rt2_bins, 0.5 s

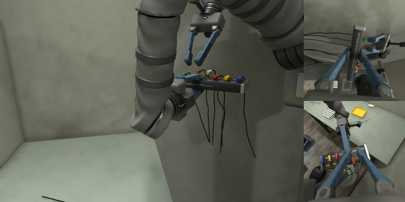R 327 271 312, -9 64 -77, 99 14 0, 18. L 293 299 247, 23 -97 8, -3 8 100, 24. Camera -161 899 417, 71 -65 -28, -69 -73 -5

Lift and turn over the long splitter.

0 128 128 128 128 128 128 218 121 118 129 128 128 116 255
